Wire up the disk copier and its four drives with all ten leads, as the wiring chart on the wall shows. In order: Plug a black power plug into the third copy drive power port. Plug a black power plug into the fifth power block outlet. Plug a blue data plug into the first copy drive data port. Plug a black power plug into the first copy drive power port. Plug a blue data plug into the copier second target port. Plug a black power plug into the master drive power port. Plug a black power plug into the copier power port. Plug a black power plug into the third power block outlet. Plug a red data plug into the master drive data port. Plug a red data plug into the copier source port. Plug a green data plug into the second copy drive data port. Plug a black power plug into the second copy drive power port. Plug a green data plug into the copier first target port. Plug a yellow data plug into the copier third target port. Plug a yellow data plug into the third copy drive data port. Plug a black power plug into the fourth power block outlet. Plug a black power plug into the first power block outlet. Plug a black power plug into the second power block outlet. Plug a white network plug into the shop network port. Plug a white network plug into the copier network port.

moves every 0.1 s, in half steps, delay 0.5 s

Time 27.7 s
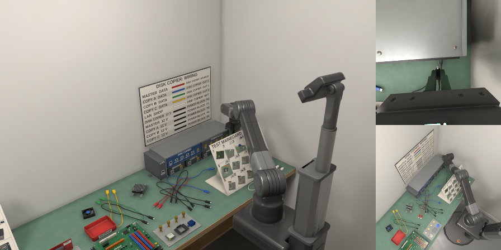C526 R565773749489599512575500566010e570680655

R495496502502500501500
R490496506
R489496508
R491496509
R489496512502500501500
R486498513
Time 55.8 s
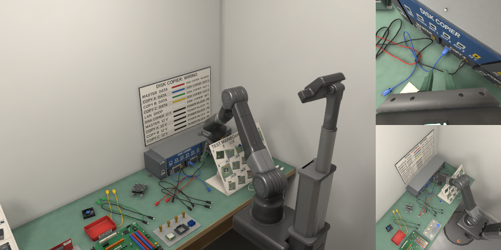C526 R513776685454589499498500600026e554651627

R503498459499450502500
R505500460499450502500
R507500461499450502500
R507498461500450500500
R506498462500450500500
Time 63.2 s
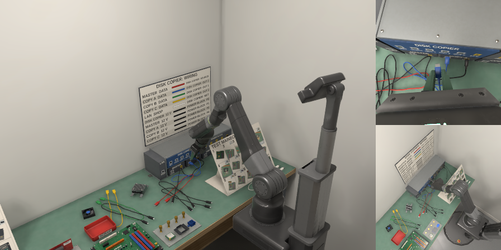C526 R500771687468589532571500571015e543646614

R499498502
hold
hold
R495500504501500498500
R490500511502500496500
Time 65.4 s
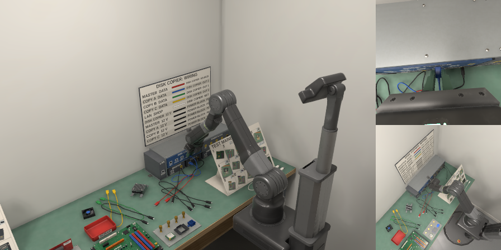C526 R494772695468586540577498564015e538651617

hold
hold
hold
hold
hold
hold
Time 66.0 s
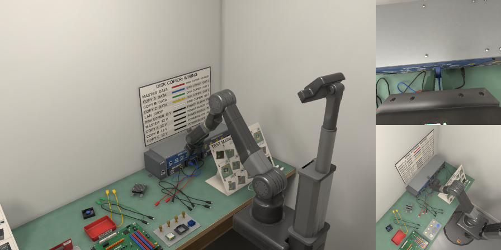C526 R494772695468586540577499564015e538651617

R511470488
R521446473502500501496
R527460465502498501500
R525492464500492500500
R509508464498476499500
R495510461497460496500
R487508460499452497500
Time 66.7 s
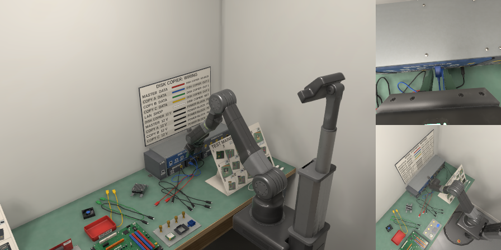C526 R496766692468586540577498564025e541646613

R485506459498448499500
R486504457498448499500
R486504457498448499500
R489504456498448499500
R492506455498448499500
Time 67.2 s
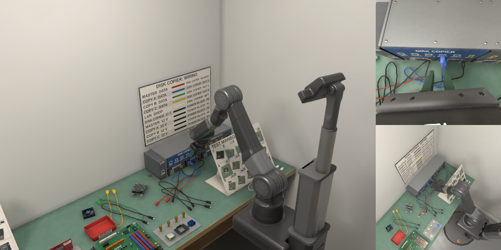C526 R498767683462587532561498579021e545643611

R493506452498448499500
R496506451499448497500
R499504450499450497500
R499504450499450497500
R500506448501450498500
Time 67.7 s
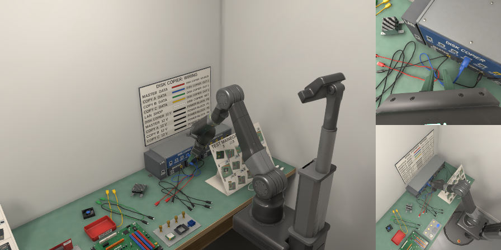C526 R494768672452587510517498599021e546644613

R500506448500448500500
R502506447498448499500
R504506448499450497500
R505506446501450498500
R506506445501450498500
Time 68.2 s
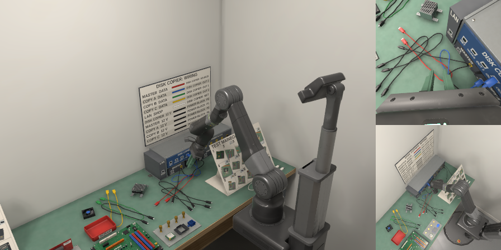C526 R492770659455588486469499595021e544645613

R509506444501450498500
R509504444501450498500
R510504446501450498500
R510506446500450500500
R510506446502450501500
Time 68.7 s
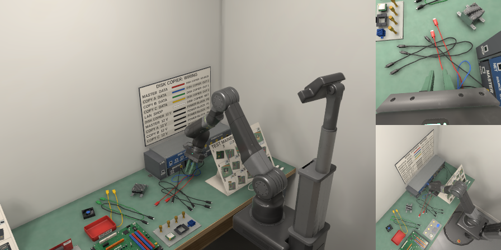C526 R493772643470589466424500566021e539647612

R509506448503450499500
R508508450501450498500
R508512450500450500500
R508518450502450501500
R505522451502452501500
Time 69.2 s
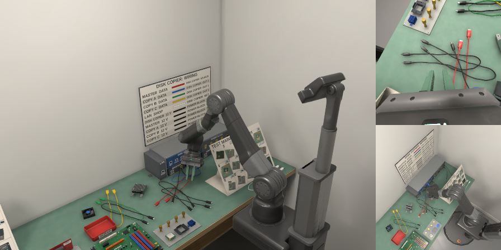C526 R495774629488589457404500528021e533647606

R501528454503456499500
R500530460503460499500
R500522473500474500500
R502510487499488502500
R502502496
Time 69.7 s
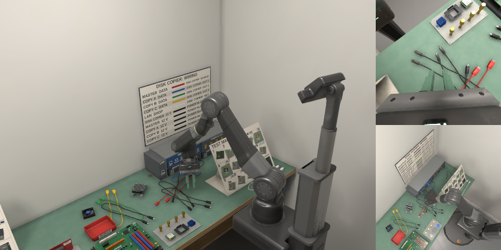C526 R496778616509590458402500480021e525649599

R501500498500498500500
hold
hold
hold
hold
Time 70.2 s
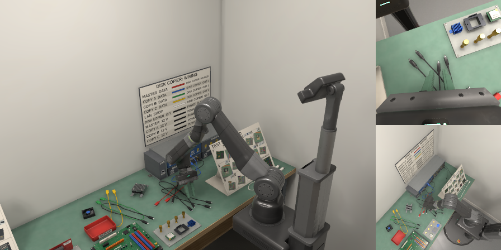C526 R496783608519591462411500455021e520651595

hold
R504498500
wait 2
R502500501
hold
R503502499
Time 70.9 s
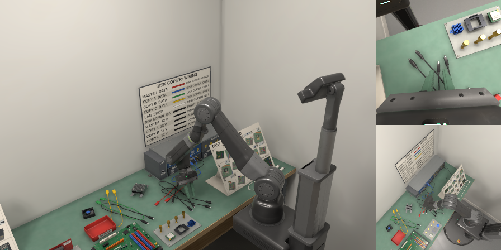C526 R496784608520591462411500455021e520651595

R505518491500504500500
R507536481502508501500
R506546483
R504544488499504502500
R503530495
R503512499
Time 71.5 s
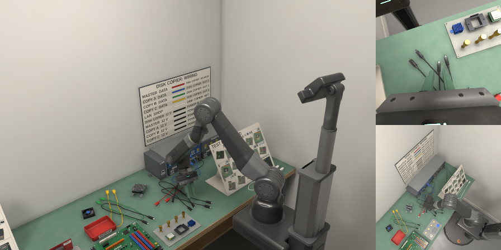C526 R496785608519591462410500456021e519652595

R503504499502500501479
hold
hold
hold
hold
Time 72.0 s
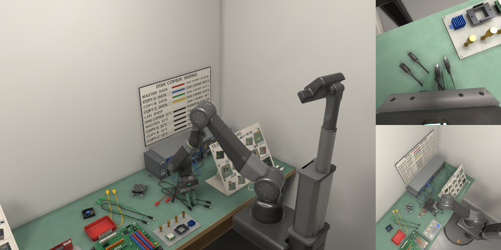C526 R497794605517591461409500459020e514657597

hold
hold
hold
hold
R495474511501508503500
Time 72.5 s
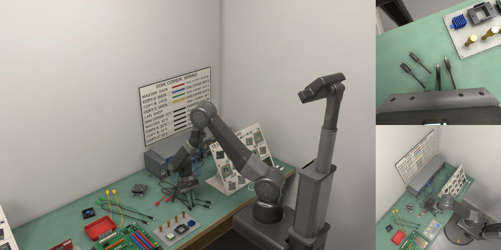C526 R497794605517591462409500459010e514657597

R489446526504520502500
R484436544505534503500
R481444553505544503500
R484460553504550500500
R486478545504552500500
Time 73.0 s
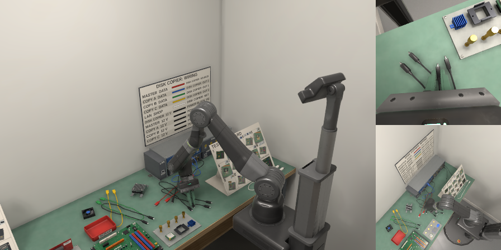C526 R496790607515591462407500463010e516656597

R489490539502550501500
R492494537502550501500
R492498538503550499500
R491498536503550499500
R492498537502550501500
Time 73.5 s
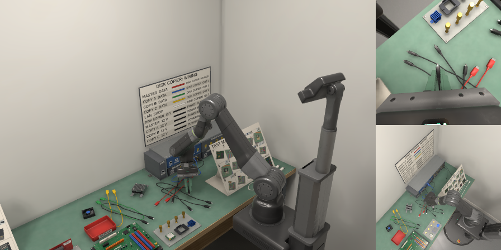C526 R492780619499593463400500502010e526648600

R492496537502550501500
R493496539502552501500
R492498538503552499500
R494498538501550498500
R494496538500550500500
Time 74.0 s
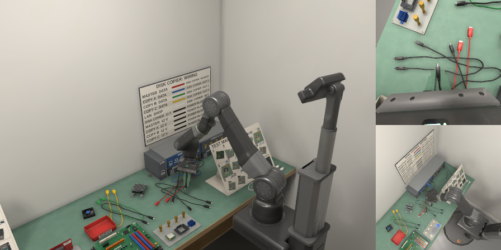C526 R489779631481593470415500552010e531648604

R493496539502550501500
R493496539503550499500
R496498538501550498500
R496498538501550498500
R496496538501550498500
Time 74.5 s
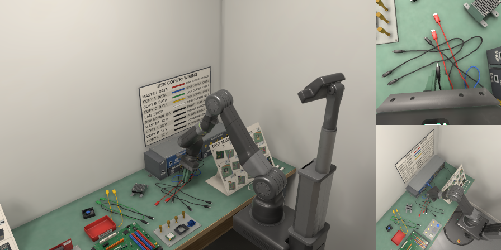C526 R487779641471594481445500584010e534647607

R496496538501550498500
R497498541500552500500
R500500543502552501500
R507500544501550503500
R510502546501550503500
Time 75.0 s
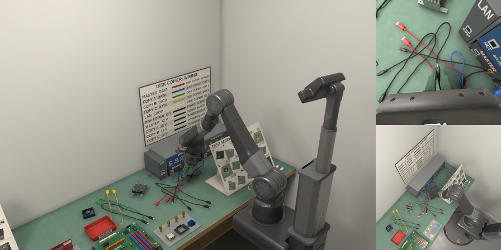C526 R485778652467594497490500600010e534647607

R513504549503552504500
R515506550504552505500
R519506550504550506500
R516510551505548507500
R502528553506536505500
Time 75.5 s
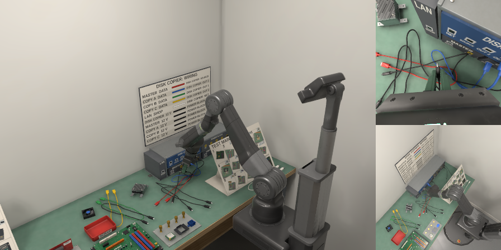C526 R486779664468594513538500592010e533648609

R488544550506520505500
R487536534504508505500
R493516514504502502500
hold
R501500498
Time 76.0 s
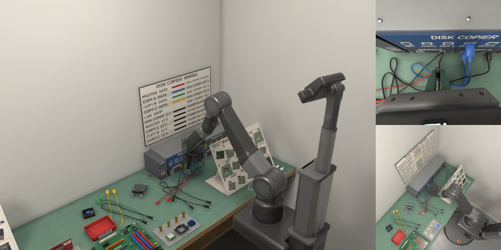C526 R489782678473592529574500568010e531653614

R500500500
hold
hold
hold
R497496501500502500500
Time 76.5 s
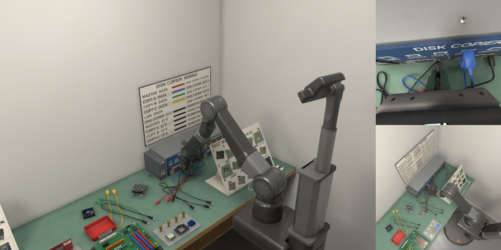C526 R487788683473591532576500565010e528659618

R494496504
R492498507
R491498509
R489498512
R485500517
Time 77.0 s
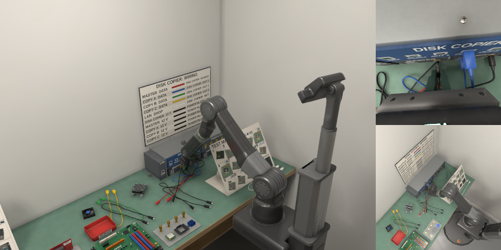C526 R487788683473591532577500564010e527659618

R484500519
R483500520
R484500519
R485500517
hold
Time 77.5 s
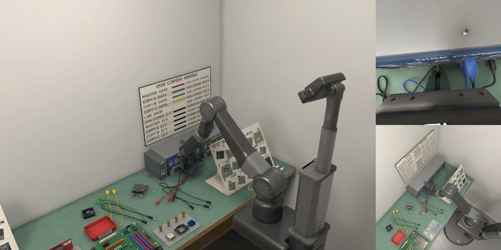C526 R484788685474591532577500564010e527660618

hold
R495500504
R505500496
R505500494
hold
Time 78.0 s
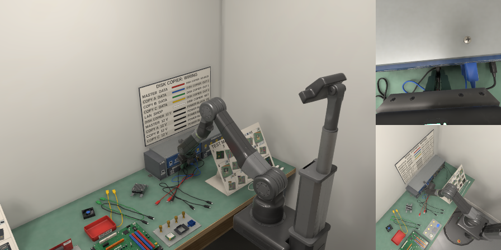C526 R484788686475592531577500564010e526661619

hold
R505498496498500499510
R504498497
R501498498
hold
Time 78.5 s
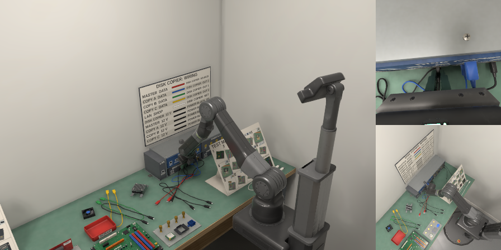C526 R484788686473590533577500564010e526660619

hold
hold
hold
hold
hold
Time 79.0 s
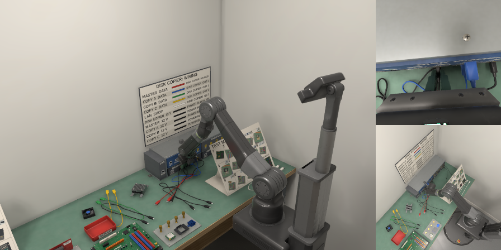C526 R484788686473591532577500564018e526660619

R514468487
R526434471
R538416457500502500500
R542420449500508500500
R540442449496524498500
R535468449496540495500
R528488454495550493500
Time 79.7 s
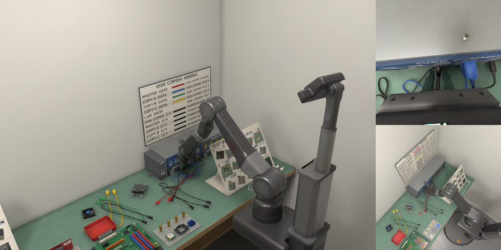C526 R486781683473591532577500564020e530654615

R525500456494552495500
R524506458493554496500
R524506458491554495500
R525506456490552497500
R523506456492552498500
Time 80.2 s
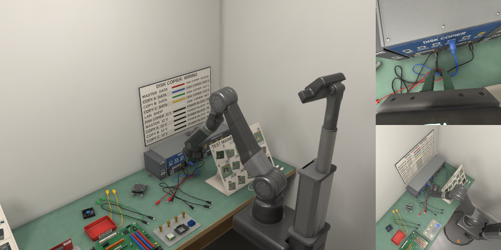C526 R496768670485592535591499541020e538642602

R523506456492552498500
R523506456491552500500
R523504456491554500500
R521504455490554502500
R519506454492552503500
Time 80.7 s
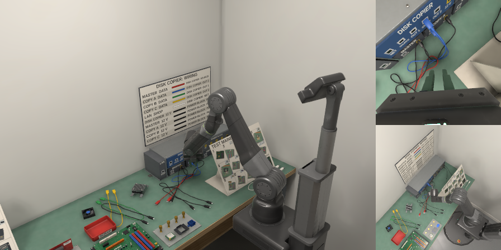C526 R502770658505595531600497492020e535641597

R521506455492552503500
R518504455492552503500
R518504455491552504500
R519504454493552505500
R518504455495552506500
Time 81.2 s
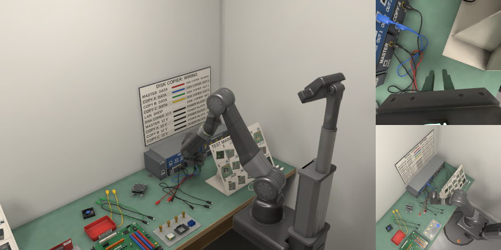C526 R507771647516597519586496449020e534641594

R517504455495552506500
R516504456494552508500
R516504456494552508500
R516506456496552507500
R516508456498552508500
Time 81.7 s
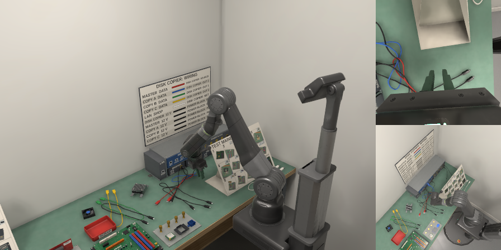C526 R512773633517599502547494412020e536639592

R516508456498552508500
R517516455498552508500
R517526455498550508500
R517532457500546509500
R517534464501540507500
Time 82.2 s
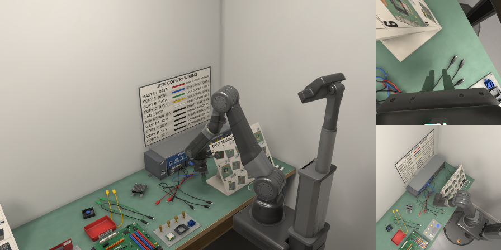C526 R515775623509599492504492400020e539636590

R511524474500526504500
R505512487501512503500
hold
R503500499
hold
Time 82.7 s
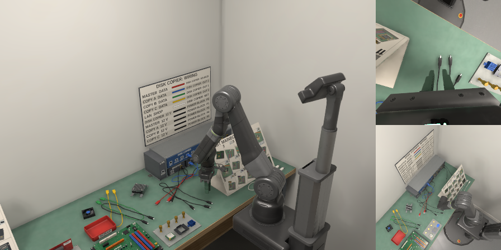C526 R519781611497599490459490409020e538637588

hold
R498522504
R496544507498502499500
R497550505498502499500
R498544504
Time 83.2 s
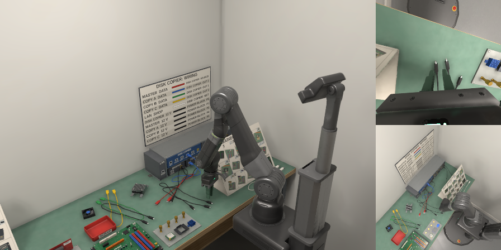C526 R520784608495599491451490413020e537637588

R500528500
hold
R503500499
R501502498500500500480
hold
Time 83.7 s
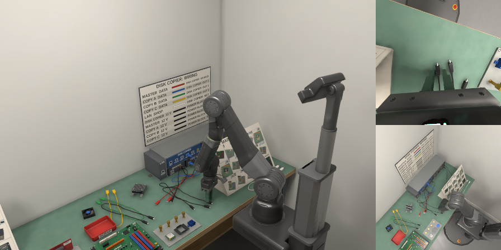C526 R519795610495599490450489414020e528645594

hold
hold
hold
hold
hold
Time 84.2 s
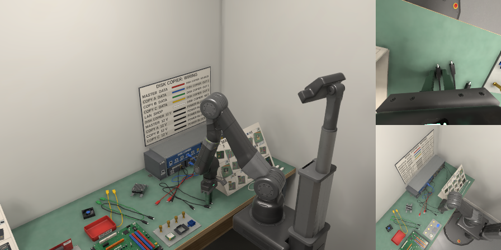C526 R519795610495599491450489414020e526646595

hold
R493472514502490501500
R482444531504478500500
R471436548508464497500
R462444561511454497500
R459450571510450498500
R463454576507448499500
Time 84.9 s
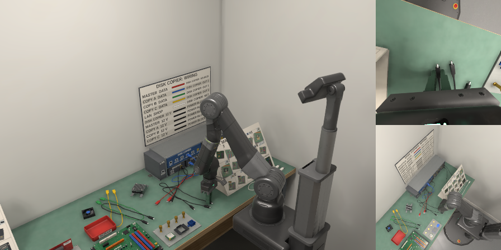C526 R519795610495599490451489413010e528645594

R470462577507448499500
R474468577504448500500
R478474578502448501500
R483478581502448501500
R486482580502446501500
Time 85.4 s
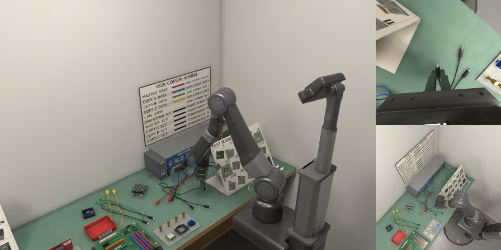C526 R509778628500600497493497400010e536639593

R489482578502446501500
R496484574500448500500
R503486569500448500500
R511490562502448501500
R518490557502448501500
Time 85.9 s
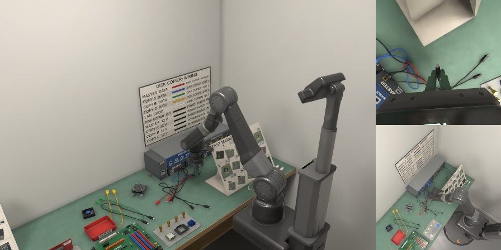C526 R503772648500600499538499407010e537642601

R528494550500448500500
R532496548500448500500
R533496546502446501500
R533498544500446500500
R532500543500448500500
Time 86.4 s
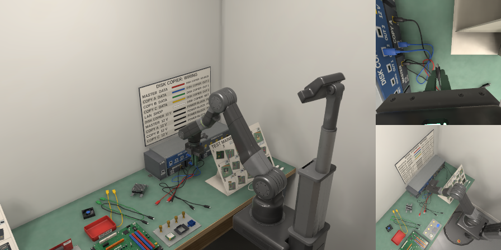C526 R504768669500600500581500441010e538646610

R528502541500448500500
R524502537500448500500
R521504533500448500500
R519506532503448499500
R517506533502446501500
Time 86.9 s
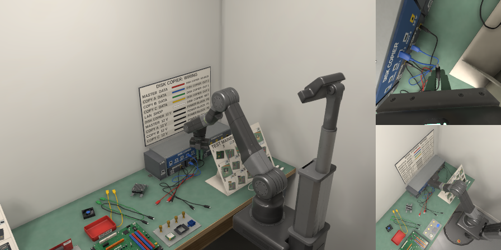C526 R512768681500600499599500483010e542649618

R514508534500446500500
R510510537500450500500
R491514547502462501500
R473516552502476501500
R475512536502488501500
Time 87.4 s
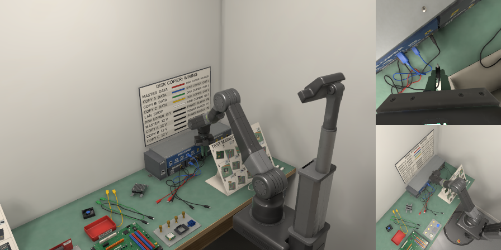C526 R518769691500600500595500532010e544653624

R486502518
R495496504
R498498499500500500500
hold
R501498498
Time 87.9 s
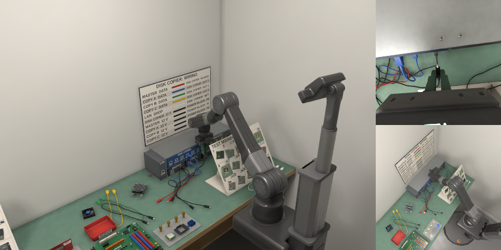C526 R516773703500600500577500563010e542662632

hold
hold
hold
hold
hold
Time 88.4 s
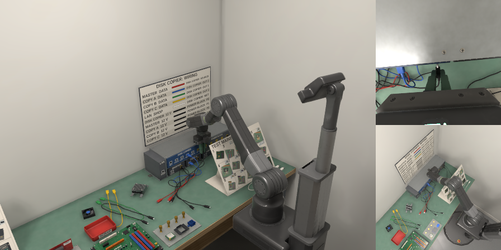C526 R515773705499600500577500564010e541662632

R499498497
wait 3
R495496502500498500500
R489494508501496498500
R488496510
R491498509
R490498511
R486498515
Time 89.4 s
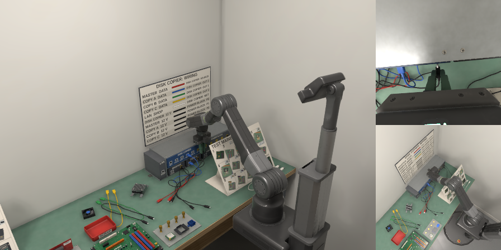C526 R515773705499600500577500564010e541663632

R483498516
R483498516
R485498517
hold
R487498511
